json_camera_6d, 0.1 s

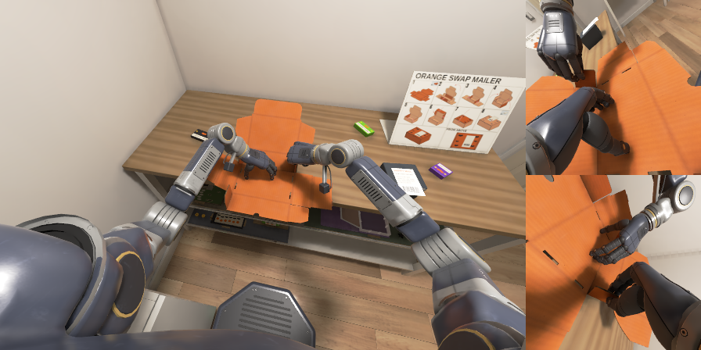R 130 -50 719, 10 8 99, -97 -22 12, 0, tips 14 38 124, 20 51 124, 3 52 126, -13 47 122, -28 49 109. L -14 8 744, 1 60 80, -100 1 1, 84, tips 15 2 124, 21 -96 125, 5 -97 125, -12 -97 121, -27 -96 107. Base. Head 12 53. Camera 614, 0 -60 -80
{"right": {"position": [0.130, -0.050, 0.719], "rotation": [-0.225, 0.973, -0.059, -0.969, -0.217, 0.120], "gripper": 0.000, "thumb": [0.014, 0.038, 0.124], "index": [0.020, 0.051, 0.124], "middle": [0.003, 0.052, 0.126], "ring": [-0.013, 0.047, 0.122], "little": [-0.028, 0.049, 0.109]}, "left": {"position": [-0.014, 0.008, 0.744], "rotation": [0.007, 0.801, -0.599, -1.000, 0.014, 0.007], "gripper": 0.084, "thumb": [0.015, 0.002, 0.124], "index": [0.021, -0.096, 0.125], "middle": [0.005, -0.097, 0.125], "ring": [-0.012, -0.097, 0.121], "little": [-0.027, -0.096, 0.107]}, "base": [0.000, 0.000, 0.000], "head": [0.202, 0.921]}

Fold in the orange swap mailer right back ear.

{"right": {"position": [0.126, -0.034, 0.713], "rotation": [-0.215, 0.976, 0.020, -0.969, -0.216, 0.116], "gripper": 0.000, "thumb": [0.016, 0.049, 0.120], "index": [0.020, 0.047, 0.122], "middle": [0.004, 0.046, 0.123], "ring": [-0.013, 0.048, 0.122], "little": [-0.028, 0.050, 0.109]}, "left": {"position": [-0.015, 0.015, 0.753], "rotation": [0.016, 0.795, -0.606, -1.000, 0.008, -0.016], "gripper": 0.085, "thumb": [0.015, 0.001, 0.125], "index": [0.021, -0.096, 0.125], "middle": [0.002, -0.102, 0.126], "ring": [-0.012, -0.097, 0.121], "little": [-0.027, -0.097, 0.106]}, "base": [0.000, 0.000, 0.000], "head": [0.203, 0.921]}
